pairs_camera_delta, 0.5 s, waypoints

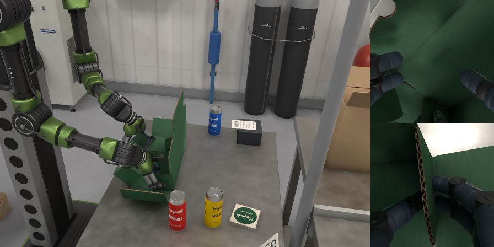R -96 232 1350, 46 76 46, -12 57 -81, 0, tips 0 -7 144, 12 6 146, -12 8 146. L -195 118 1439, 7 91 40, 87 -25 43, 57, tips 0 37 138, 12 -37 141, -12 -37 141. Base. Camera 943, 1 -85 -52

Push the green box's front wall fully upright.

R: position x=-2 y=+5 z=+4 rotation rx=+0.1 ry=-0.4 rz=+0.6 thumb thumb_x=+0 thumb_y=+23 thumb_z=-13 index index_x=+0 index_y=-19 index_z=-9 middle middle_x=+0 middle_y=-21 middle_z=-11 | L: position x=-103 y=+13 z=+28 rotation rx=-12.0 ry=-34.3 rz=-24.8 grip=-8 thumb thumb_x=+0 thumb_y=-6 thumb_z=-4 index index_x=+0 index_y=+4 index_z=-4 middle middle_x=+0 middle_y=+5 middle_z=-4 | base forward=+0 left=+0 turn_left=+0.0
